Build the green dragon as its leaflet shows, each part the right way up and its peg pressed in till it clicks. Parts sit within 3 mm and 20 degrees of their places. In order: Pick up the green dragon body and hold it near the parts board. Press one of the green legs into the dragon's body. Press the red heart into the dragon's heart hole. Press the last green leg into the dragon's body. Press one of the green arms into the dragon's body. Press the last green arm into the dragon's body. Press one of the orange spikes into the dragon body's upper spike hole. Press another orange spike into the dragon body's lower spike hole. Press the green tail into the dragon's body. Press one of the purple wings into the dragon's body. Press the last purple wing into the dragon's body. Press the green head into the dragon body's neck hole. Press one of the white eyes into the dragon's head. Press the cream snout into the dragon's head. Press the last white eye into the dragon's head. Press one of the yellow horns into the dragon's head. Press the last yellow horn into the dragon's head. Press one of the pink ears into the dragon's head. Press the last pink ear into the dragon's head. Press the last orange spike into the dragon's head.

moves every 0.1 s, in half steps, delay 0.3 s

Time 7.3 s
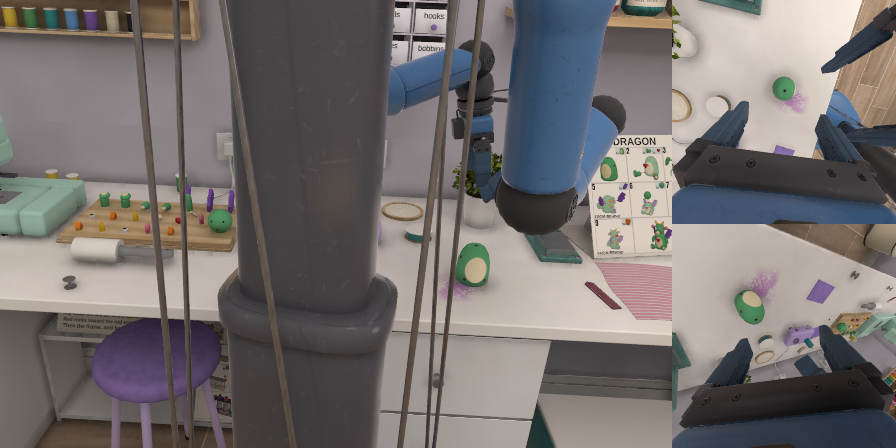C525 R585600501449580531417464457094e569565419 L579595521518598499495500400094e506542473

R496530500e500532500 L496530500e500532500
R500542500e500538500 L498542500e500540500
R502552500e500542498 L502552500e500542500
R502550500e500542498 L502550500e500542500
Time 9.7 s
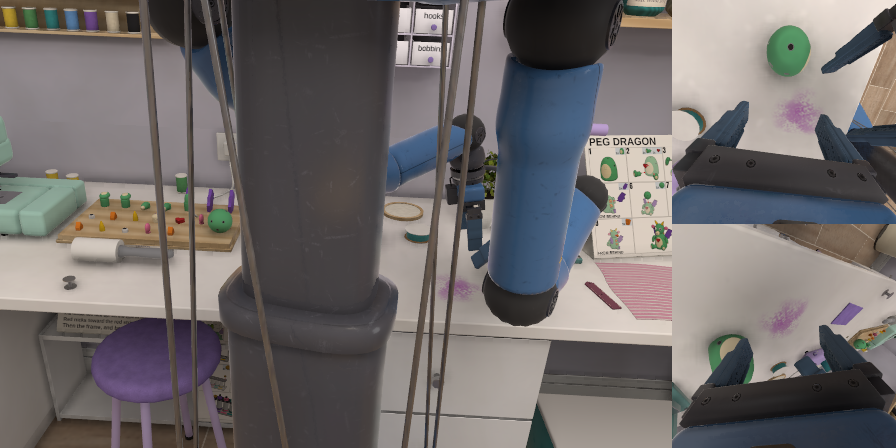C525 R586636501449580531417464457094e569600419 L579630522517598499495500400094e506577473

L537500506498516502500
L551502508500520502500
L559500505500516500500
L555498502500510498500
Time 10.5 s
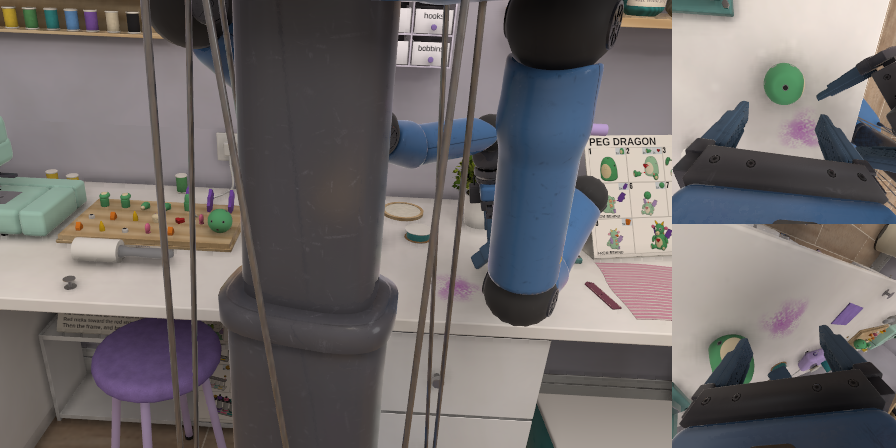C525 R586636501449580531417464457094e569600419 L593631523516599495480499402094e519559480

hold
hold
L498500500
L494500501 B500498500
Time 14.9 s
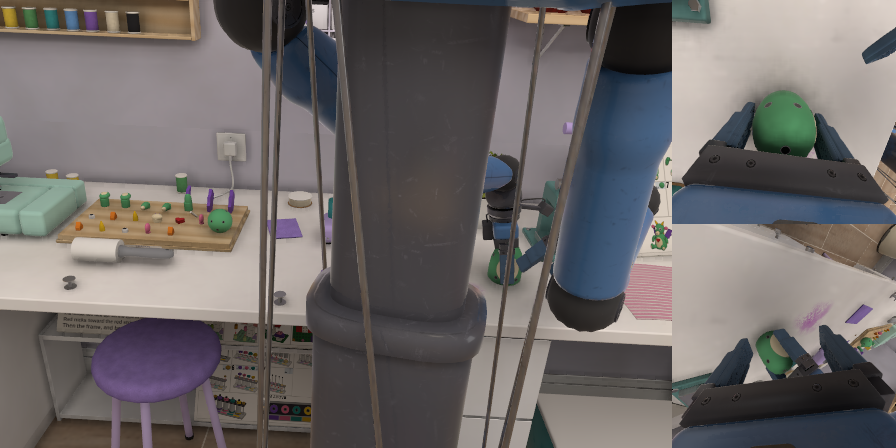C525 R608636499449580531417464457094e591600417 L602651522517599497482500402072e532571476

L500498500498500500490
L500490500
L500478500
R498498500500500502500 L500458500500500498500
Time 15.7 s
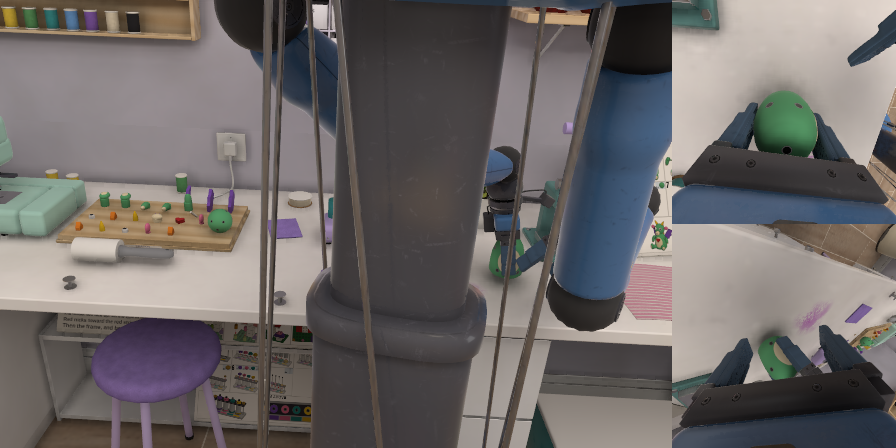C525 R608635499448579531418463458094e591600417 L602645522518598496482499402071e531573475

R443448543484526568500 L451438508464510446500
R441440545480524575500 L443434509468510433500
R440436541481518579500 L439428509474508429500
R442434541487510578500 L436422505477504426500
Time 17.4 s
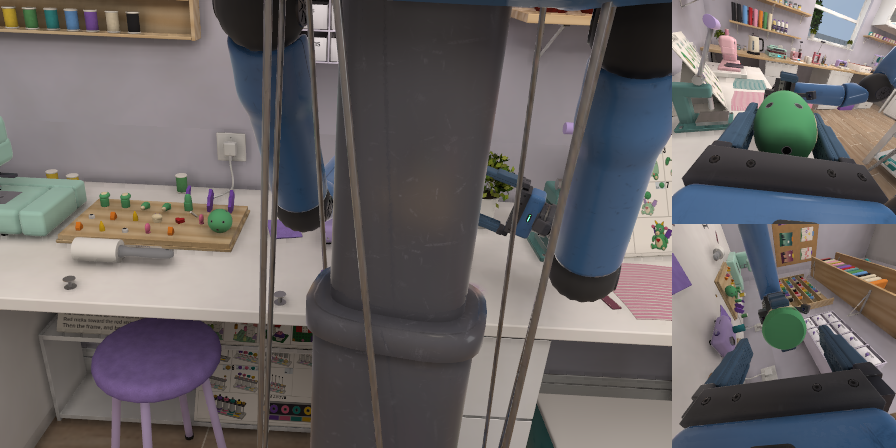C525 R577603522410478537521403491094e596597431 L568600526592505462462500408071e491592472

B495525500
B493532499
B492538499
B492543500
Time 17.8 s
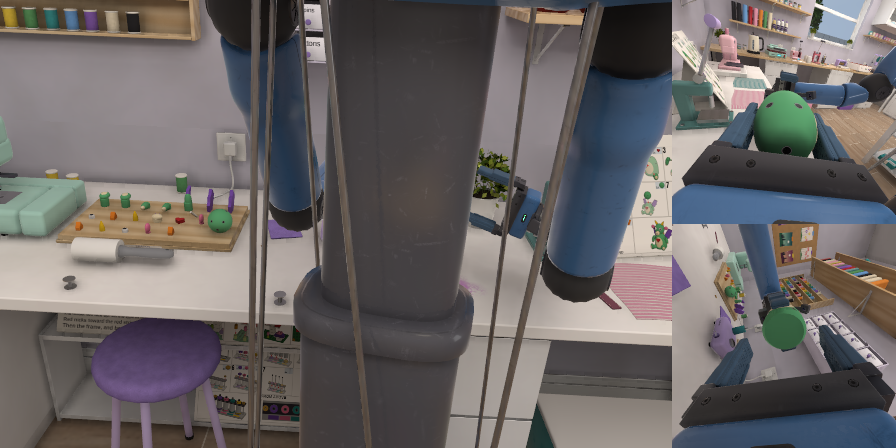C525 R574603522410477537521403491094e591597431 L565600526592505462462500408071e486592472

B491547500
L498498500 B490551499
R498498500 B489554499
B489556499
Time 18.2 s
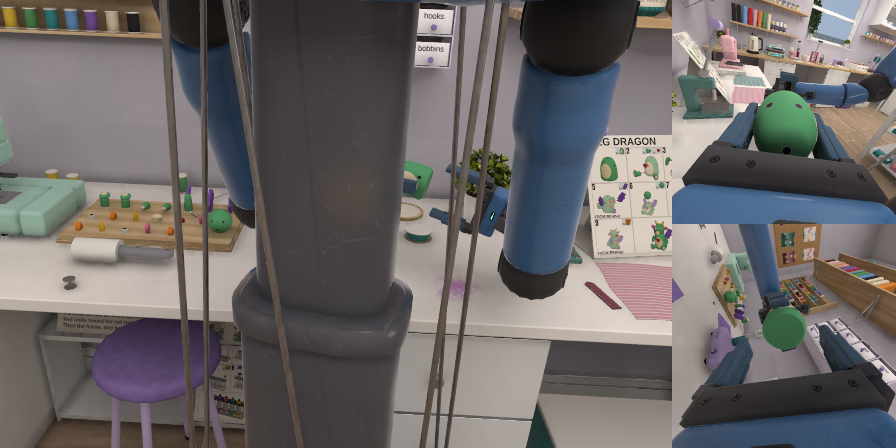C525 R557603523410478537520403491094e575597432 L548600527592505462462500408071e470592473

B489557499
B489557499
B489556499
B489554500
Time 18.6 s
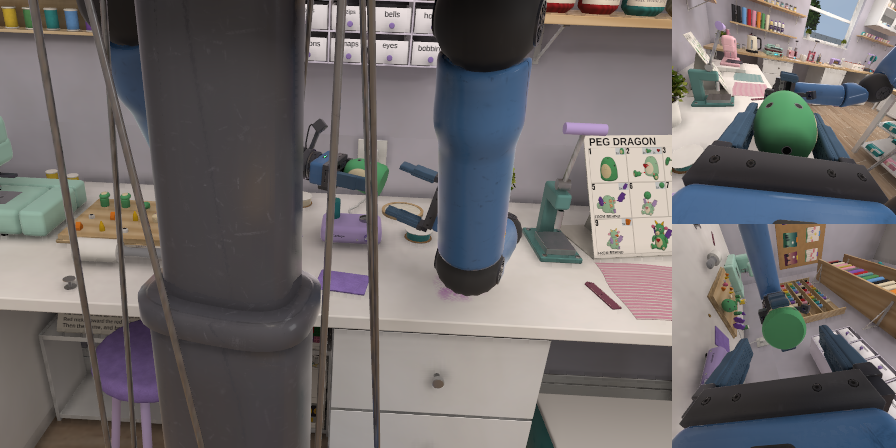C525 R533603524410478538520403491094e551597433 L524600528592505461461500408071e446592475

B490551500
B491546499
B492542499
B493537500
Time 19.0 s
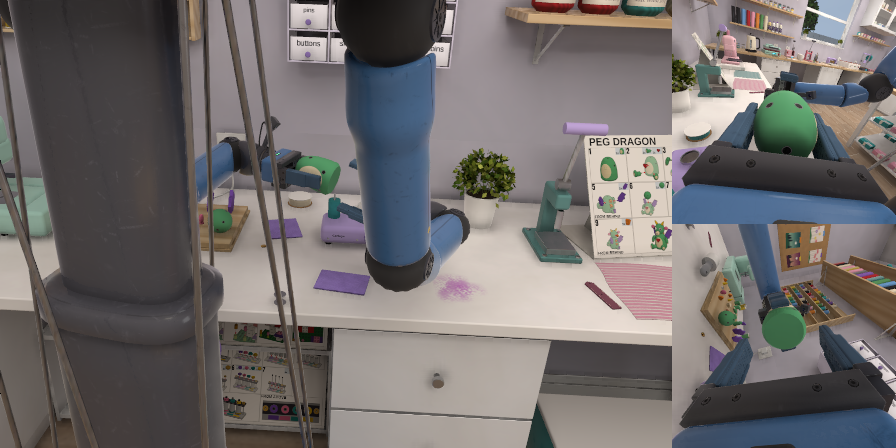C525 R508603526410478538520403491094e525597434 L498600530592505461461500408071e421592477

B494531500
B495524499
B496517499
B498509500
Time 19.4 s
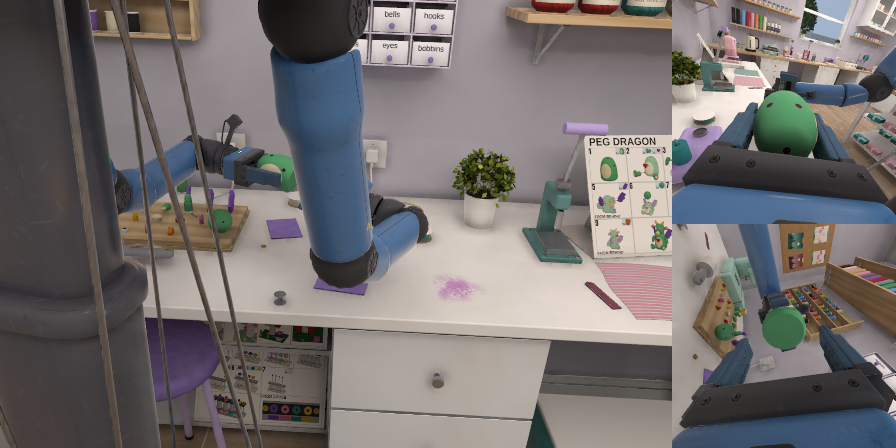C525 R488603527410478538520403491094e506597436 L479600531592505461461500408071e402592478

hold
hold
hold
hold
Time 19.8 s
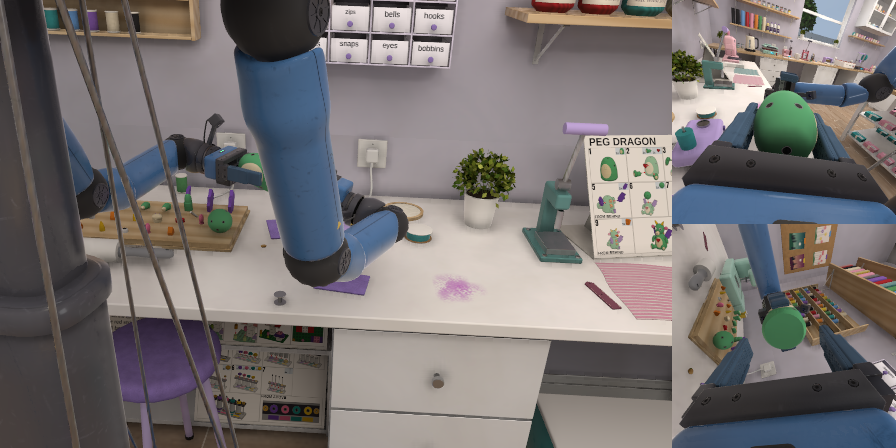C525 R480603528410478538520402490094e498597436 L471600532592505461461500408071e394592478

hold
R490496501
R483494506
R473492511498500500500
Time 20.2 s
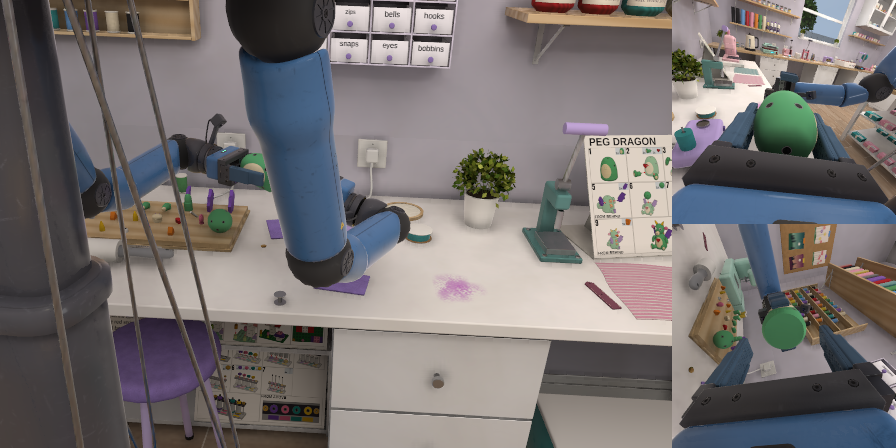C525 R481603528410478538520403491094e498597436 L472600532592505461461500408071e394592478

R464490517498500498500
R458490517
R458490515
R469492512
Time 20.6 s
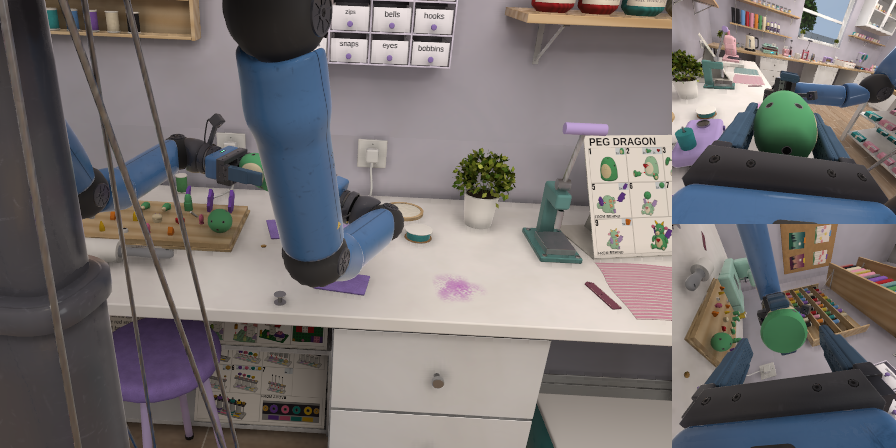C525 R477602529410478538520402491094e497597436 L472600532592505461461500408071e394592478

R481494506
R492496503
hold
hold
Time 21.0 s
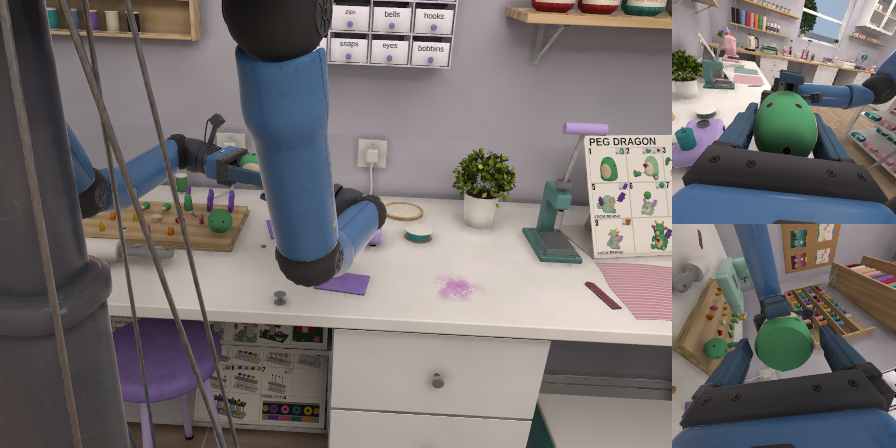C525 R469600533410479538519402492094e495597437 L472600532592505461461500408071e394592478

R500500498500500500460
R498500498500500500460
R500500498500500500460
R500498500500500500460
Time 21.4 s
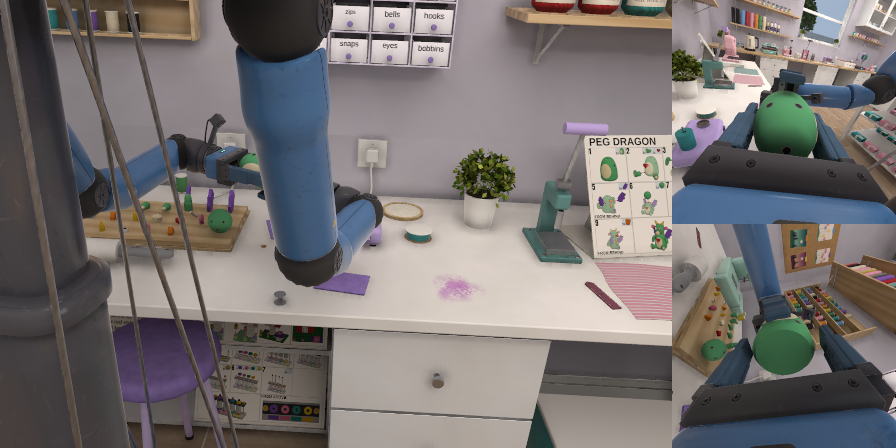C525 R468600533410479538519402491094e495597437 L472600532592505461461500408071e394592478

R500498500500500500460
R500498500500500500490
R500498500500500500490
R500500500500500500490
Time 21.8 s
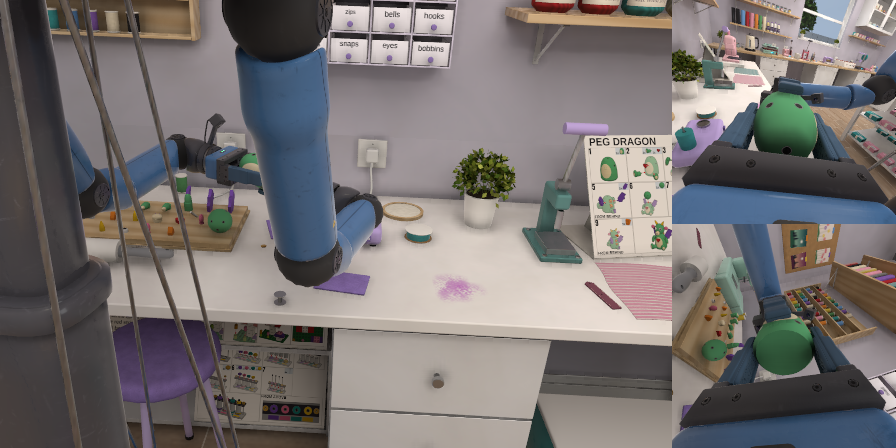C525 R468600533410479538519402492072e495597437 L472600532592505461461500408071e394592478

hold
hold
R500498498
hold
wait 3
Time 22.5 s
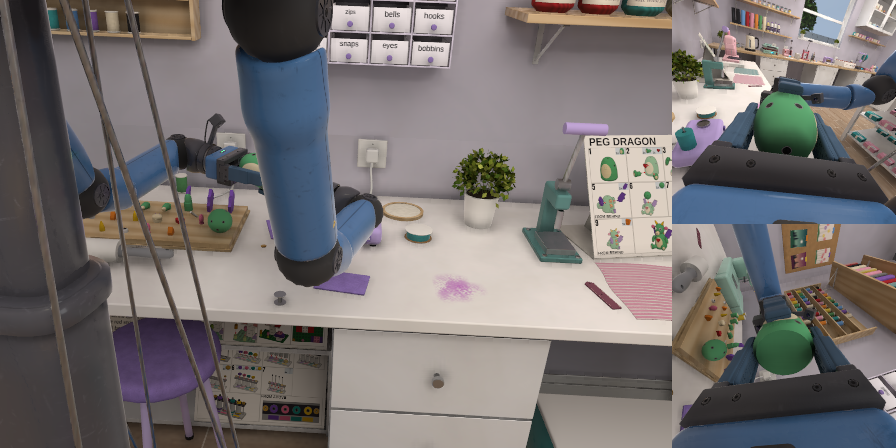C525 R468600533410479538519402492071e495597437 L472600532592505461461500408071e394592478

L500500500500500500523
hold
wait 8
L494498501
L482498504
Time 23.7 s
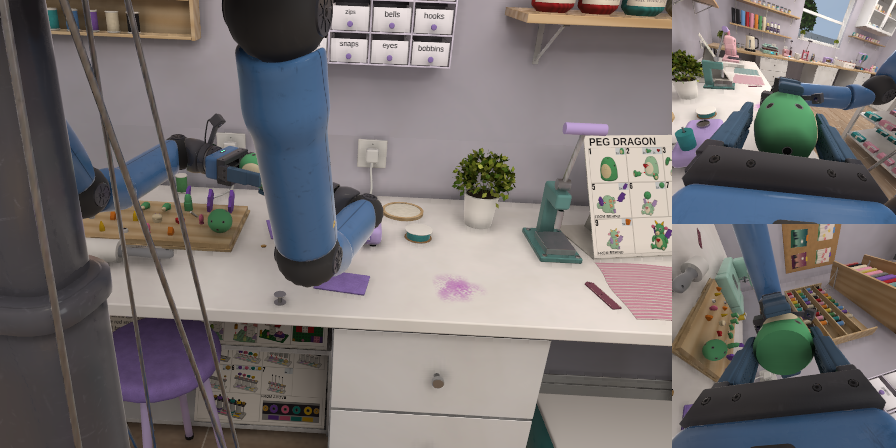C525 R468600533410479538519402492071e495597437 L472600532592505461461500408090e394592479

L465498512
L446496521
R498498502498500502500 L431496531502500502500
R497500504494500503500 L422500536506500503500
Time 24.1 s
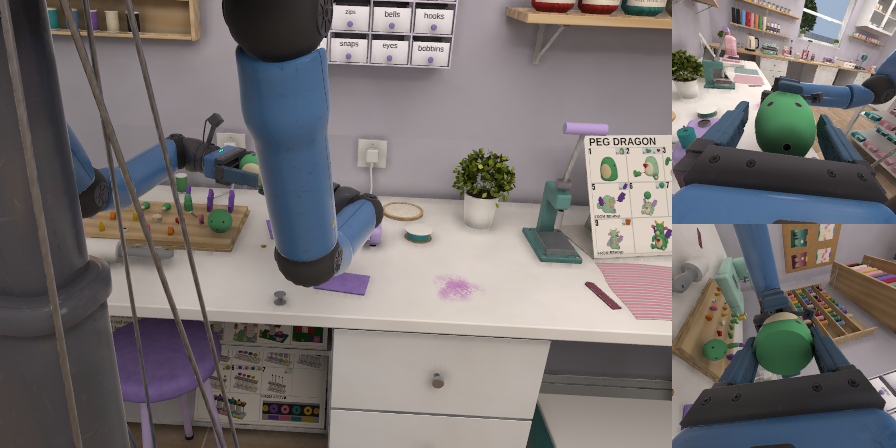C525 R468600533410479538519402492071e495597437 L470600532592505461461500408094e393592479

R493504507484500504500 L421508542519498506500
R486506514471502510500 L420518550538496511500
R481510523459502513500 L418530555553496518460
R479514527450502516500 L417538561563496524460
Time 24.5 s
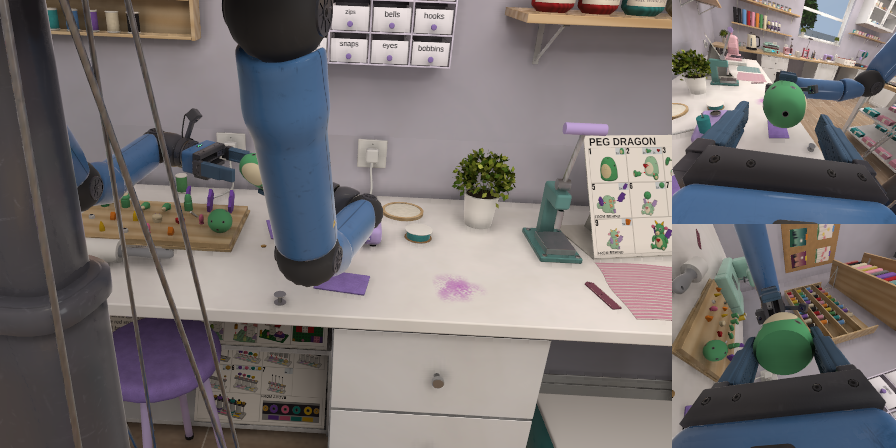C525 R468600534410479539520402494071e494597437 L456600539592507461461502408094e389590483

R477514529444504519500 L415542565566500532460
R475516527444504519500 L413540565565502534500
R477516527446506521500 L411538565563506537460
R479514529448508521500 L409540566561508539467
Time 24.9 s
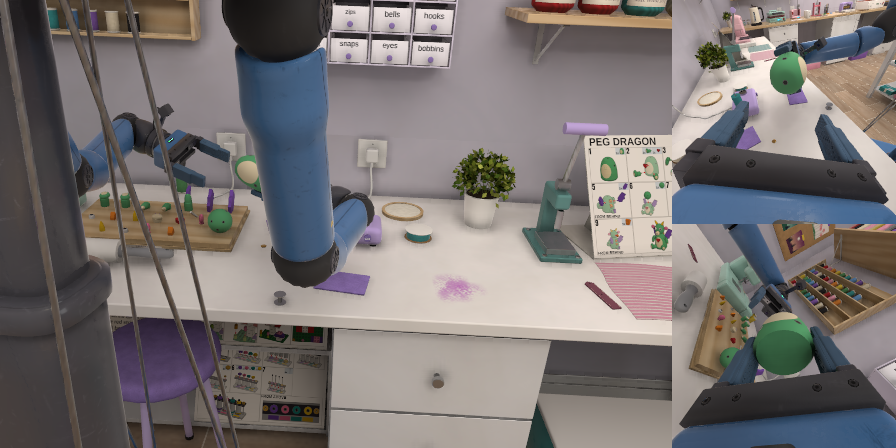C525 R464603539412484545529407523071e493597436 L437606551591531472462531413094e383587488

R477514529450510522500 L407538566558510543500
R477514529450510522500 L407536564554514546500
R477516527451510524500 L405536564553518550500
R479514527453512524500 L403536562551522556500
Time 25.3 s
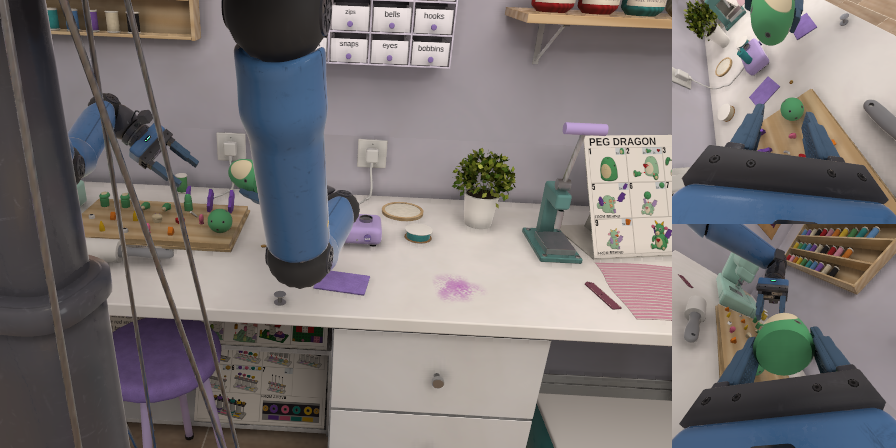C525 R459607545416492554543430557072e491598436 L417615566577563491447556437054e378585491

R479514527455514524500 L403536562548526561500
R479514527457516526500 L403536562544528563500
R479514525459518525500 L407538560540526560500
R481512523461516525500 L414540555535524554500
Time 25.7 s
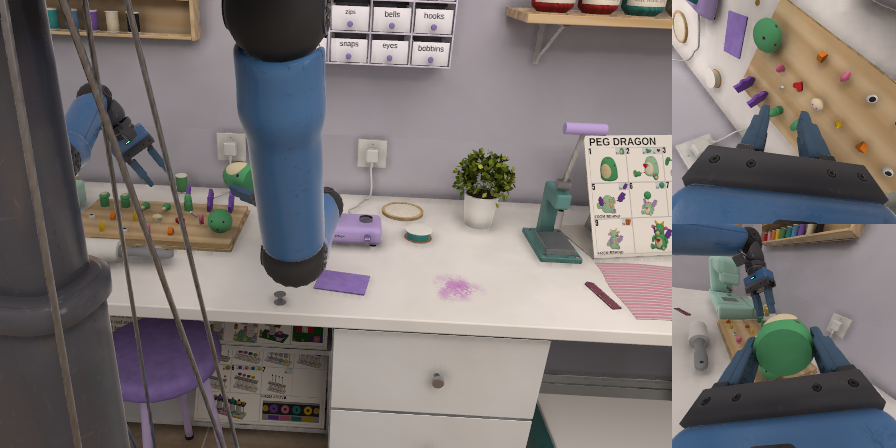C525 R454611552422500562558464573071e489598437 L396624580549586513419550469040e376583493

R484508518470514522500 L431536543528520545500
R489506511482510514500 L455526528520514530500
R495502505489506507500 L478514515512508517500
R498498500 L493504505
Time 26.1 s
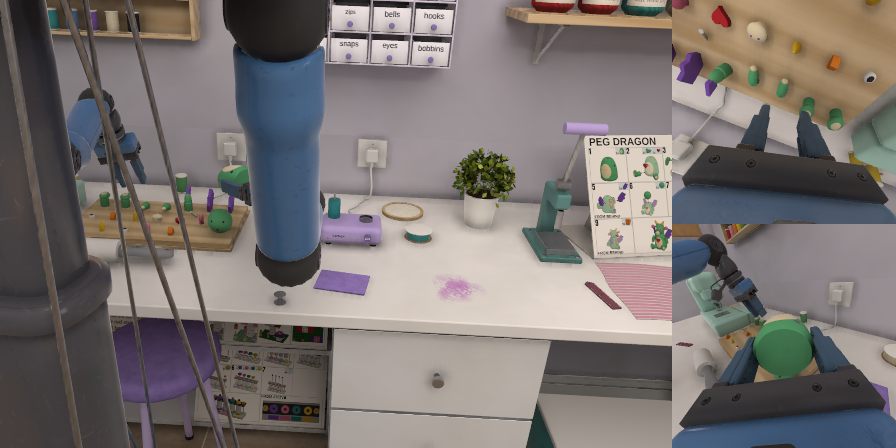C525 R449614558430508571571501571071e487598437 L375632593513593534401515498040e376583494

hold
hold
R500498500 L502500500
L500504500
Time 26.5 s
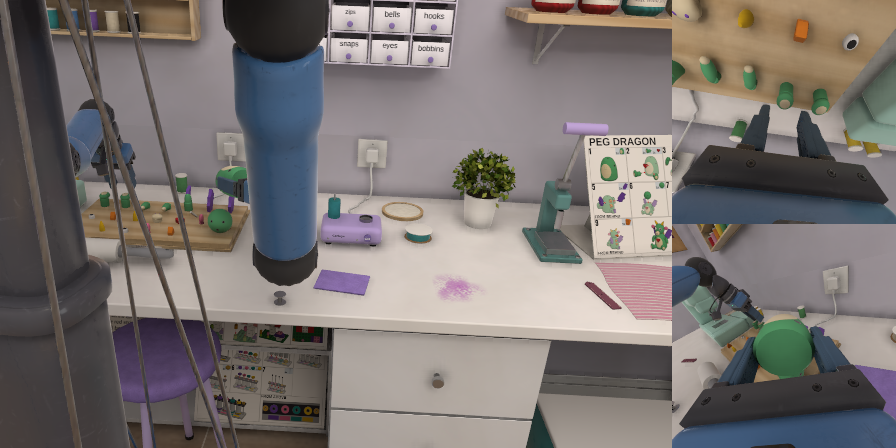C525 R447615559433511573574513566071e486597437 L369636597502591542400500506040e376584493

L500512500
L500522500
L502536498
L502536498
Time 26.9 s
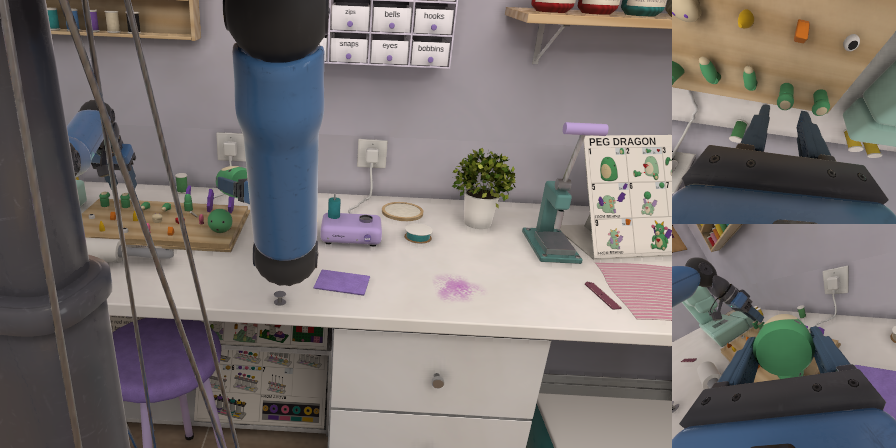C525 R447616560433510573574512566071e486597437 L369637598502591542400500506040e376584493

L502528498
L500516500500500500460
hold
hold
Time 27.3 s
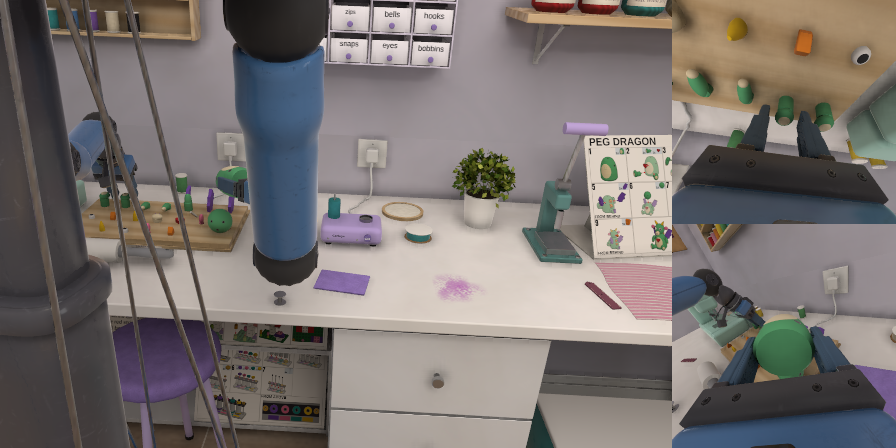C525 R447615560433510573574512566071e486597437 L369644597502591542400500506040e376584493

hold
hold
hold
L500496498
